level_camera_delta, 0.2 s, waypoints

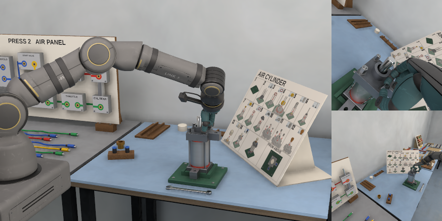R 106 466 1378, -17 98 5, 29 0 96, 2, tips 15 27 90, 16 47 92, 5 36 62. Base. Camera 1414, -1 27 96, 100 2 0

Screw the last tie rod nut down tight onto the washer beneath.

R500500499500522500498t504524484i505480482m500500498 B500500500
